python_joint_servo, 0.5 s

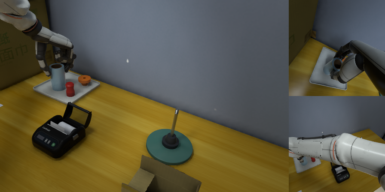R joints -51 36 84 -51 43 58, 575 522 841, -1 0 -100, 99 17 -1, 49, tips 22 32 176, 33 103 177, 8 103 177, -14 58 85, -30 57 77. Torso joints 426. Camera 260 -281 1262, 61 58 -54, 73 -68 10
arm.servo_j([-0.887, 0.632, 1.469, -0.897, 0.757, 1.011])
arm.gripper.move(0.049)
arm.move_thumb(0.022, 0.032, 0.176)
arm.move_index(0.033, 0.103, 0.177)
arm.move_middle(0.008, 0.103, 0.177)
arm.move_ring(-0.014, 0.058, 0.085)
arm.move_little(-0.030, 0.057, 0.077)
torso.move(0.426)

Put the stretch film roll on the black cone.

arm.servo_j([-0.888, 0.622, 1.464, -0.888, 0.771, 0.991])
arm.gripper.move(0.035)
arm.move_thumb(0.024, 0.060, 0.169)
arm.move_index(0.032, 0.088, 0.174)
arm.move_middle(0.008, 0.089, 0.173)
arm.move_ring(-0.015, 0.059, 0.080)
arm.move_little(-0.030, 0.059, 0.072)
